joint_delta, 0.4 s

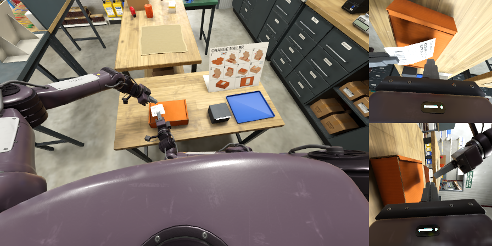R joints 20 4 -87 70 64 -21 120, 508 84 138, 97 17 -18, 17 3 98, 0. L joints 81 31 -112 67 -37 23 54, 601 102 149, 9 -52 -85, 98 18 0, 0. Torso joints 873. Base. Head -9 63. Camera 119 -8 764, 45 -7 -89, -15 -99 0

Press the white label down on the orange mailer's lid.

R500500500499500500500501 L500500500499500501500501 B500502493
